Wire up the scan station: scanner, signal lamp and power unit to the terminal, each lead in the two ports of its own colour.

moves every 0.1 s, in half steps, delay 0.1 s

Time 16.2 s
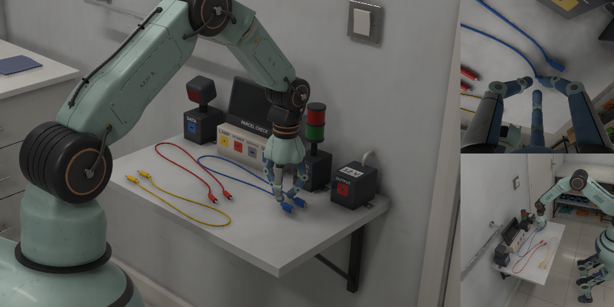C525 R529706644500600500567500426018t500483646i515508646m485508646e482585600

R499526504
R499524503
R500520500
R500512500
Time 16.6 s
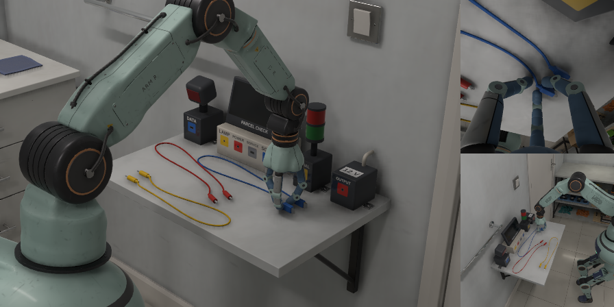C525 R529711645500600500567500426018t500483646i515508646m485508646e484589601

hold
Rt500499501
Rt500504501i497498501m503498501
hold
Rt500505500i496498500m504498500
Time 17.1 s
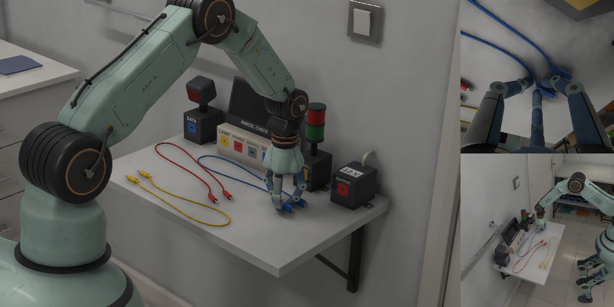C525 R529711645500600500567500426014t500486647i513508647m487508647e484589601

Rt500506500i495497500m505497500
Rt500505500i497499500m503499500
Rt500505500i499500500m501500500
Rt500506499i500500499
